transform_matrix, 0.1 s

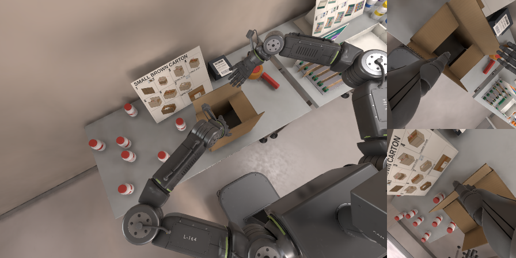R 613 -30 407, 2 98 -19, 17 -19 -97, 26, tips 47 87 63, 23 120 81, 4 131 83, -15 122 81, -33 103 72. L 441 29 406, 3 -98 -18, -17 -19 97, 25, tips 46 -87 63, 22 -121 81, 4 -129 86, -15 -122 82, -34 -103 71. Base. Camera 260 257 1061, 32 -9 -95, -47 -88 -8
right matrix: 0.985 0.171 0.021 0.613 0.012 -0.188 0.982 -0.030 0.171 -0.967 -0.187 0.407; gripper: 0.026; thumb: 0.047 0.087 0.063; index: 0.023 0.120 0.081; middle: 0.004 0.131 0.083; ring: -0.015 0.122 0.081; little: -0.033 0.103 0.072
left matrix: 0.984 -0.173 0.035 0.441 0.002 -0.188 -0.982 0.029 0.176 0.967 -0.185 0.406; gripper: 0.025; thumb: 0.046 -0.087 0.063; index: 0.022 -0.121 0.081; middle: 0.004 -0.129 0.086; ring: -0.015 -0.122 0.082; little: -0.034 -0.103 0.071
base: 0.000 0.000 0.000

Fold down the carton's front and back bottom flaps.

right matrix: 0.985 0.169 0.019 0.661 0.008 -0.162 0.987 -0.020 0.170 -0.972 -0.161 0.403; thumb: 0.046 0.087 0.062; middle: 0.003 0.131 0.083; ring: -0.015 0.123 0.081
left matrix: 0.984 -0.174 0.026 0.392 0.001 -0.144 -0.990 0.014 0.176 0.974 -0.142 0.399; index: 0.022 -0.122 0.080
